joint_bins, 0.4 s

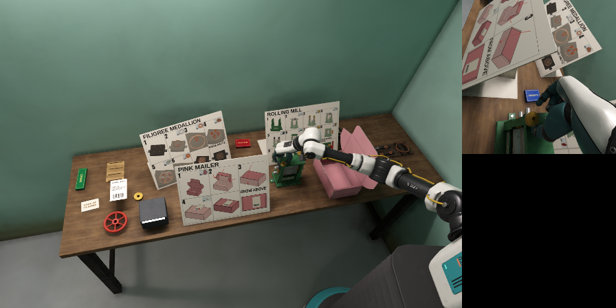R joints 16 54 77 48 -62 6, 478 -609 176, -1 0 -100, 96 -27 -1, 22, tips 5 19 124, 15 68 125, 7 44 74, -10 41 65, -21 39 60. Torso joints 432. Base. Camera 722 291 1319, 0 -63 -77, -100 -4 3

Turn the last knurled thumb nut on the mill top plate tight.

74 170 150 162 163 153 40 129 128 128 128 128 128 128 128 128 128 128 128 128 128 128 128 128 128 129
